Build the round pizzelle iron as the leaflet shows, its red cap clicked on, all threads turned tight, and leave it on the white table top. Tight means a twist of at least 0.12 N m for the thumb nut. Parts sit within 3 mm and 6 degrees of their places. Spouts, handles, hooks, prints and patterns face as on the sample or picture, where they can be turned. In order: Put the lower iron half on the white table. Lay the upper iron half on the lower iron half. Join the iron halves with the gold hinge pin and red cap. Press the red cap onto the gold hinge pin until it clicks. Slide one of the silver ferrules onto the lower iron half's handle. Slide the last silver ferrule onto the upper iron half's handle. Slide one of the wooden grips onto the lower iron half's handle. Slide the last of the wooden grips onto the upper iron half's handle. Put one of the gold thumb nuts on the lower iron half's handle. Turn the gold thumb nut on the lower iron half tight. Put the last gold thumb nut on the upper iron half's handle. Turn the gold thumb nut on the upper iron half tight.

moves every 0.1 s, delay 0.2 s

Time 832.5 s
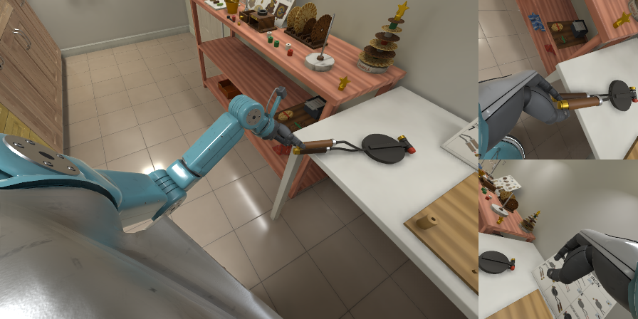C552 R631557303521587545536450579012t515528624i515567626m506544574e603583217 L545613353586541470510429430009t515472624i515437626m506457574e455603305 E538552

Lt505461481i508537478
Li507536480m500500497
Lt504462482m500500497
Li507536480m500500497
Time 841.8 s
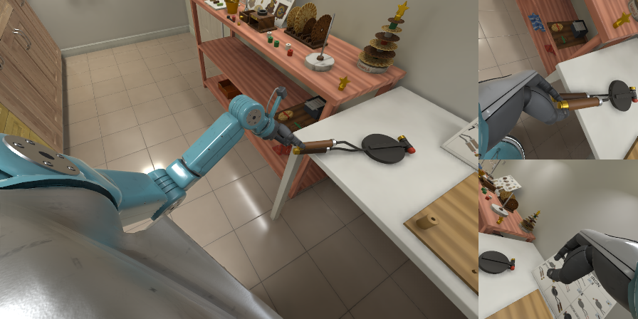C552 R631557303521587545536450579012t515528624i515567626m506544574e603583217 L545613353586541470510429430007t516470624i516440625m507457571e454603305 E538552

hold
Lm500500497
hold
L500499500502500500500i508538478m500500497
L501499499505500501500
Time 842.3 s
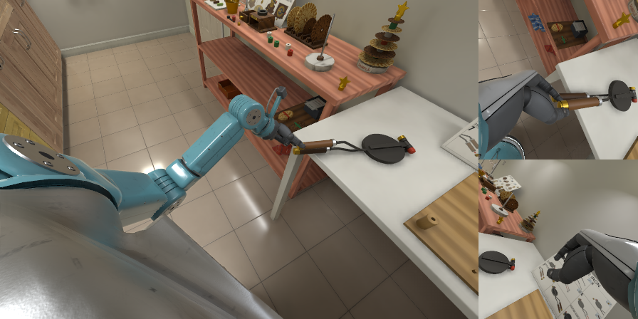C552 R631557303521587545536450579012t515528624i515567626m506544574e603583217 L545613353586541470510429430007t516470624i516440625m507456567e454603305 E538552

L501499499508500501500m500499498
L500499499509500501500
L500499499510500501500
L500499499511500501500
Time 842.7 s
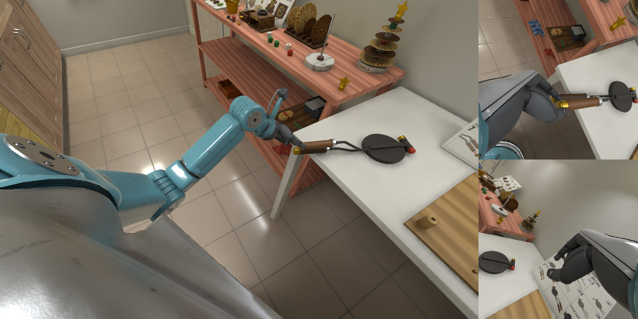C552 R631557303521587545536450579012t515528624i515567626m506544574e603583217 L545613353586544473511434425007t516470624i516440625m507456564e454603304 E538552

L500499498514501501500
L501499498516501502500
L501499498517500502500
L500499498518500502500e492503493
